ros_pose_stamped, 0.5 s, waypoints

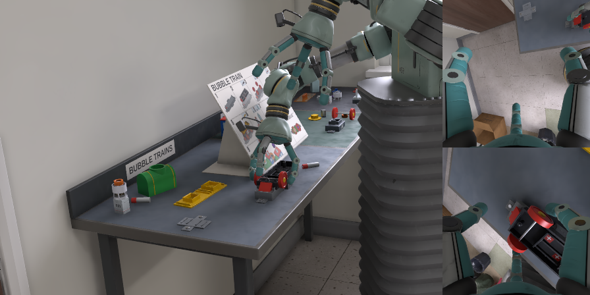R 491 75 56, 25 43 -87, -41 -77 -49, 102, tips 0 -59 147, 51 30 147, -50 30 147. L 458 302 332, 46 9 -89, -16 -97 -18, 142, tips 0 82 147, 71 -41 147, -71 -41 147. Base. Camera 642 1478 566, -3 -96 -29, -100 5 -7
right_pose: {position: {x: 0.4915, y: 0.0752, z: 0.0558}, orientation: {x: -0.937, y: 0.238, z: -0.070, w: 0.246}}
right_gripper: {position: 0.1020}
right_thumb: {thumb_x: 0.0000, thumb_y: -0.0590, thumb_z: 0.1469}
right_index: {index_x: 0.0508, index_y: 0.0303, index_z: 0.1469}
right_middle: {middle_x: -0.0505, middle_y: 0.0304, middle_z: 0.1466}
left_pose: {position: {x: 0.4579, y: 0.3017, z: 0.3317}, orientation: {x: -0.966, y: 0.101, z: -0.229, w: 0.071}}
left_gripper: {position: 0.1421}
left_thumb: {thumb_x: 0.0000, thumb_y: 0.0820, thumb_z: 0.1466}
left_index: {index_x: 0.0711, index_y: -0.0410, index_z: 0.1465}
left_middle: {middle_x: -0.0711, middle_y: -0.0410, middle_z: 0.1465}
base: {forward: 0.0000, left: 0.0000, turn_left: 0.000}

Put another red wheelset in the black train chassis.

right_pose: {position: {x: 0.4912, y: 0.0758, z: 0.0659}, orientation: {x: -0.937, y: 0.238, z: -0.070, w: 0.247}}
right_gripper: {position: 0.1182}
right_thumb: {thumb_x: 0.0000, thumb_y: -0.0670, thumb_z: 0.1469}
right_index: {index_x: 0.0585, index_y: 0.0331, index_z: 0.1468}
right_middle: {middle_x: -0.0581, middle_y: 0.0337, middle_z: 0.1466}
left_pose: {position: {x: 0.4579, y: 0.3016, z: 0.3316}, orientation: {x: -0.966, y: 0.102, z: -0.228, w: 0.072}}
base: {forward: -0.0001, left: -0.0002, turn_left: 0.000}
